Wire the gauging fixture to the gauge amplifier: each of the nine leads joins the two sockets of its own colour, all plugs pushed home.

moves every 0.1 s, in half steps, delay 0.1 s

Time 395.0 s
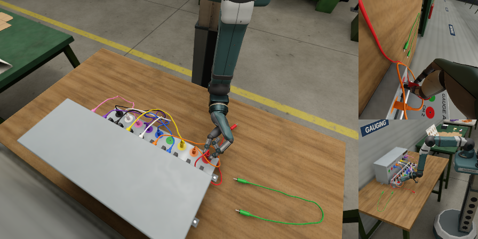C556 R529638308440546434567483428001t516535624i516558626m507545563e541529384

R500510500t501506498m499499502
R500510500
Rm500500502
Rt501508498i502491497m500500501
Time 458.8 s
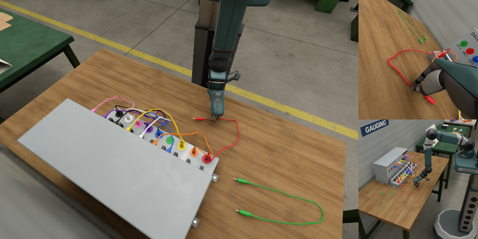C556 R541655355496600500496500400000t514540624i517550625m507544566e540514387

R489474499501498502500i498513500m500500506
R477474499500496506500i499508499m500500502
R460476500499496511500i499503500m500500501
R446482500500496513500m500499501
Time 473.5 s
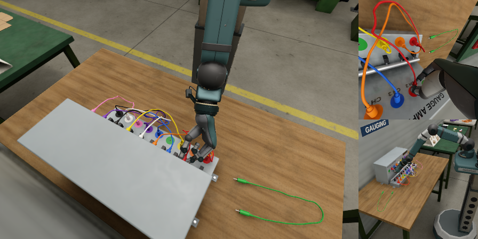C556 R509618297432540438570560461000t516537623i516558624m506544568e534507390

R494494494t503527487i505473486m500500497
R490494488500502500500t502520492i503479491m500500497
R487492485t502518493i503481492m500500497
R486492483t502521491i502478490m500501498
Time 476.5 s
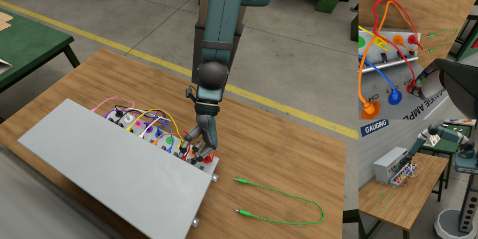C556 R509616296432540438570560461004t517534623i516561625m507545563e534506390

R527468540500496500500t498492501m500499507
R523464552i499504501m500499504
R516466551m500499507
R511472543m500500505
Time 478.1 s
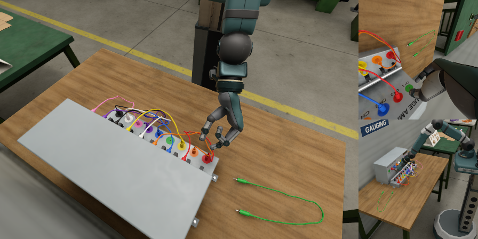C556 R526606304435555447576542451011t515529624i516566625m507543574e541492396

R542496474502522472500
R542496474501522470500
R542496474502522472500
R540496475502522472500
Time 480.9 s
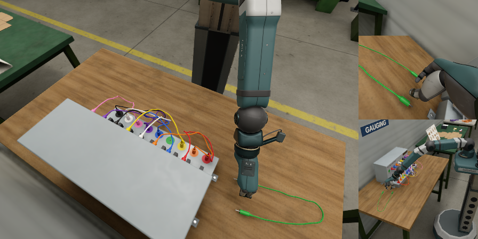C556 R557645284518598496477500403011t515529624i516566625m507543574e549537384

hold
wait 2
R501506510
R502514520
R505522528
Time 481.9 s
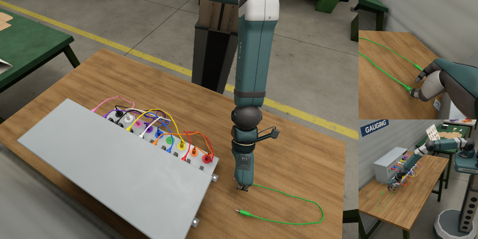C556 R558650290519598495477500403011t515529624i516566625m507543574e549538384

R500518500
R500510500
R500504500
hold
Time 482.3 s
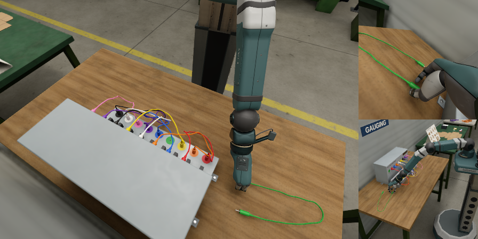C556 R558655291519598496477500403011t515529624i516566625m507543574e549541384

Rt500505500i500495500
hold
Ri500495500
Rt499504500i500494500
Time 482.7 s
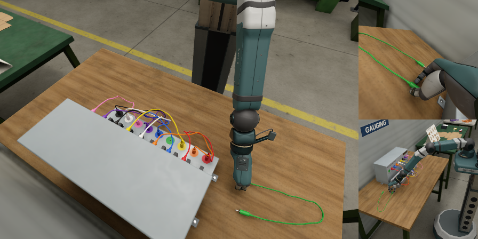C556 R558655291519598495477500403006t515532624i516562626m507543574e549541384

Rt500504500
Rt500504500i501494500
Rt500502499i501496498
Ri501497498m500500498
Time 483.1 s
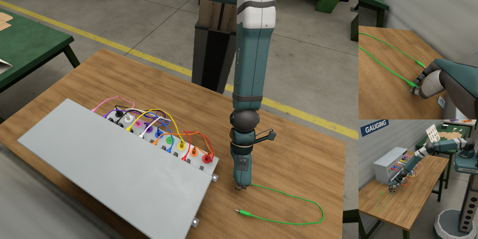C556 R558655291519598495477500403002t515534625i516558626m507543574e549541384

R500502500502492506500
R502502499502480514500m500500497
R504502499502472520500
R506504498503468522500
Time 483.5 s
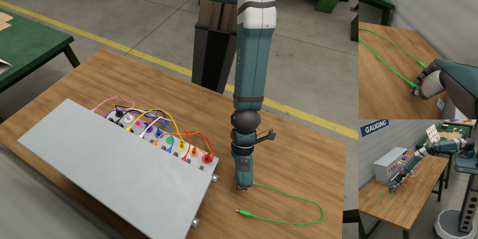C556 R558655291513599498486500401003t516533624i516558625m507544571e550542384

R504504499501468523500
R504504501501468523500
R504504501499468523500
R505504503496468522500
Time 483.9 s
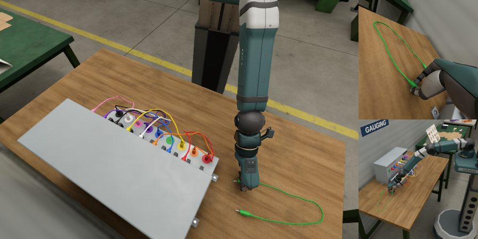C556 R558655291497600500509500400003t516533624i516558625m507544571e551543384

R505504503496468522500
R503506503495468523500
R503506503493470523500
R504506505493470523500
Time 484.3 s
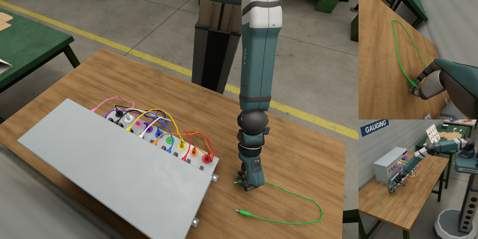C556 R559655291481598494531500405003t516533624i516558625m507544571e552542384

R504506505491470524500
R504506505488470523500
R504506505488472523500
R504508505486472523500
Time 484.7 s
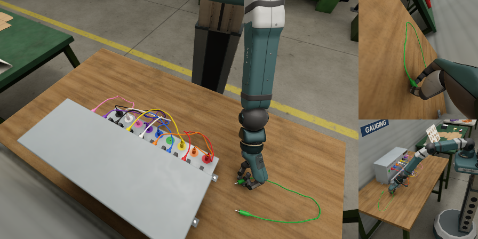C556 R559655291468593481550500414002t516534624i516559625m507544571e553541384

R502508506484472524500
R502508506483474524500
R502508506480476523500
R502510506478478524500
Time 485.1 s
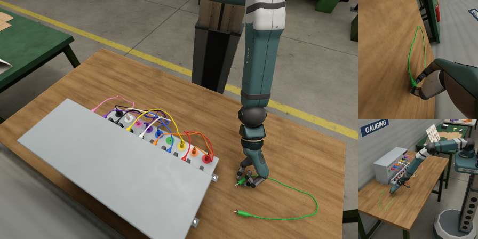C556 R559655291458583464566500425003t516534624i516559625m507544571e555540384

R502510506478478522500
R502510506476480522500
R500510506474482523500
R501510508474484523500
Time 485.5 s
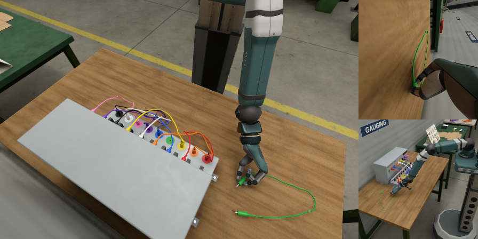C556 R559656292453568444576500435003t515534624i516559625m507544571e556542384

R500508506478488517500
R499506504488494510500
hold
R500504500
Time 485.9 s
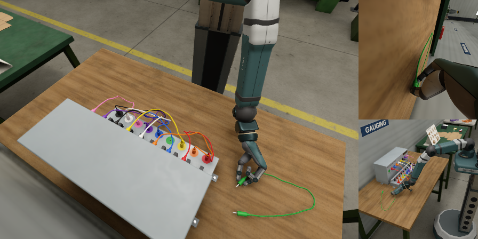C556 R559656292451556433581500441003t515534624i516559625m507544571e556546385

hold
hold
Rt500504499i500495499
R499502503t501508498i501492498m500500498
R498494507t501512496i502487496m500500497
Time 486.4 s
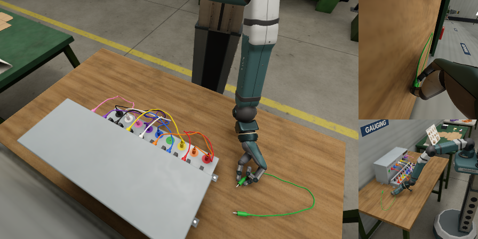C556 R559656292451556433581500441003t515534624i516559625m507544571e556546385

R498486515t501512496m500500497
R499472523t501510497i502489496m500500497
R497462530t500506499i501493498m500500497
R496454533t500504499i501495498m500500497
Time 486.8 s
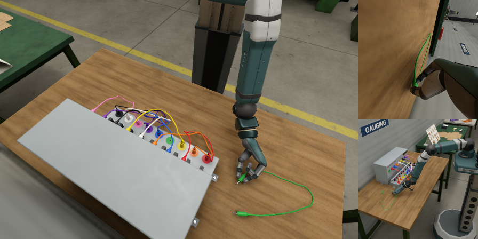C556 R559654295451556433581500441001t515535624i516558625m507544567e556542384

R496452535500500500500t501507498i501494498m500501498
R497452537t501509498i501492498m500501498
R494450540t501510497i501491497
R489452545t501511497i501489497
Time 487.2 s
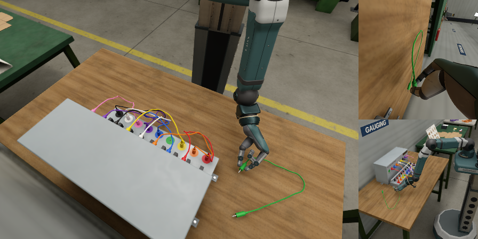C556 R559644302451556433581500441002t515534624i516558625m507545564e557529384

R485456551500502500500t501512496i502488496m500500499
R476460558
R471462566500504500500
R464464572500506500500t502512496
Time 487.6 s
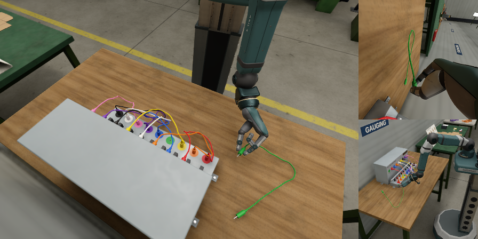C556 R556634313450556433580500440002t515534624i516558626m507545563e556517386

R459466576500506500500
R456466579500508500500
R456466579500508500500
R453468576500510500500
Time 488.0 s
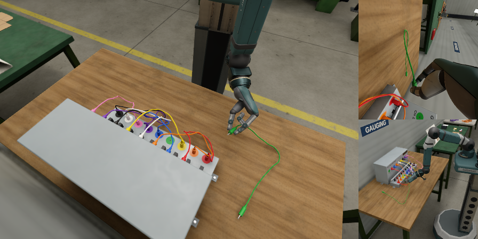C556 R549627328448556436578500437002t515535624i516558626m507545563e552506389

R447470571500510500500
R439474565500514500500
R432478557500516500500
R423480549501520496500
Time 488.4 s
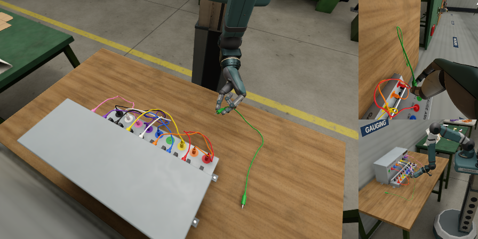C556 R539621344443556440573500431002t515535624i516558626m507545563e546499392

R417482543499526492500
R414484533500530485500t501508497i501492497
R418484520498532480500t501507498i501493498
R423486495497532476500t501505499i501495499
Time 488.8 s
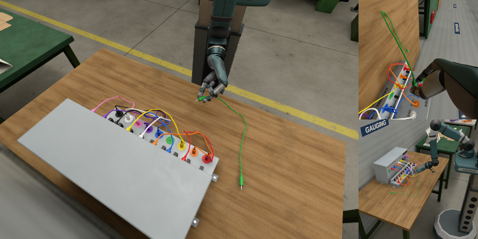C556 R523617353437560450560496420002t515534624i516557626m507545563e536495395

R426488473497530476500m500500501
R431490448496528474500i501495498m500500502
R437492434496526474500
R446492429496522474500t501507498i501494498
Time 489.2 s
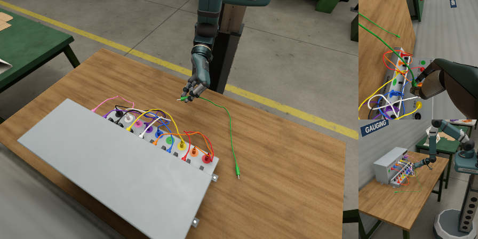C556 R508615349439570462540485409003t515534624i516558626m507545564e527492399

R453490437494522475500t501509497i501492497m500500499
R466486458493520473500t502510497i501491497
R480484477493518473500t501511497i501490497
R493480498492518475500t501507498i501494498m500500499
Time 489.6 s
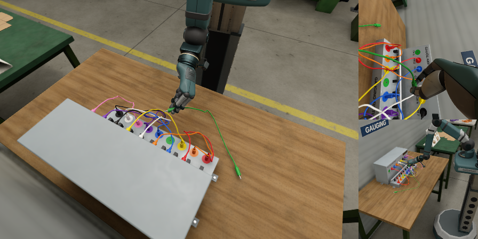C556 R499613337448579468521475405002t515534624i516557625m507545564e524491401

R504480511493516477500t501505499i501495499
R506488511495510485500m500500501
R502496506
Rt501506498
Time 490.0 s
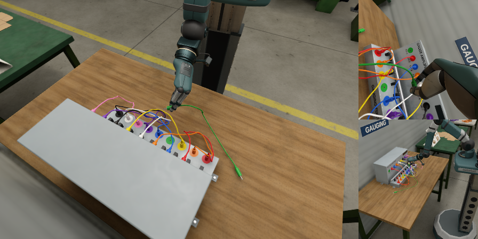C556 R499610337458585469506469405003t515534624i516558626m507545563e523487403

hold
R501498502499500498500
R505492509497506490500
R507484515496512480500
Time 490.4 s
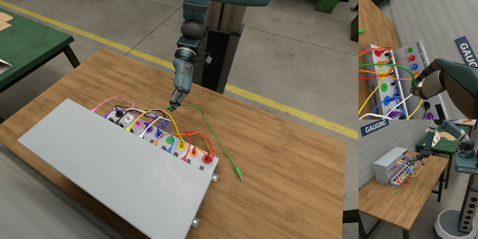C556 R499610338458586469506469405003t515534624i516558626m507545564e523487403

R504482513494516475500
R501484508494518475500
R495490497492518475500
R492496488494518475500
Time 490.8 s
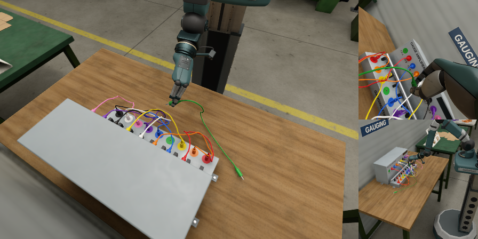C556 R500607340469590469491465407003t515534624i516558626m507545564e524484406

R488500481494518475500
R485504478492518475500
R485512478492518475500
R485516478492520475500
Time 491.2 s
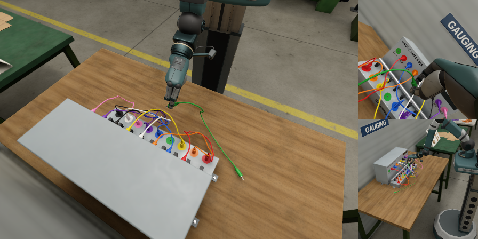C556 R498607336482593468472464411003t515534624i516558626m507545564e523484406

R485518478492520475500
R485520480492518475500
R486520481492518475500
R484520482492518475500
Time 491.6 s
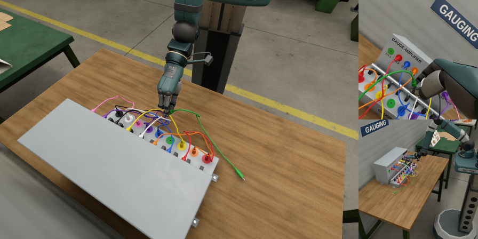C556 R496611332494593465454466418003t515534624i516558626m507545564e520489403

R483520480492520475500
R484520482492518475500
R486522481493518477500
R486522481491518478500
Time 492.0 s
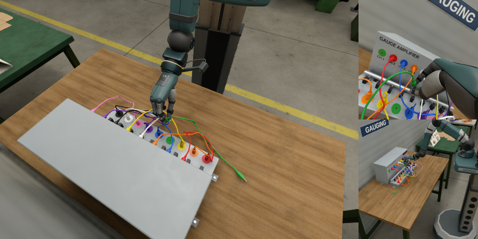C556 R493615327506591460438472427003t515534624i516558626m507545564e518494401

R487528485490518476500
R488534487493518477500
R491544492493516479500
R494552495494514481500
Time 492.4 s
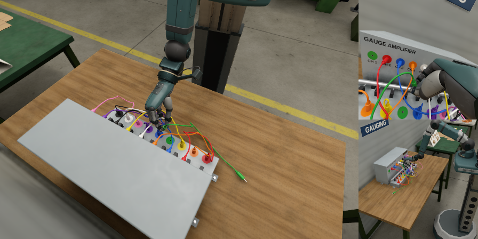C556 R491621324515587453425479437003t515534624i516558626m507545564e516500398

R496556499496512487500
R496554501497508490500t500506499i501493498
R498546501
R501534502
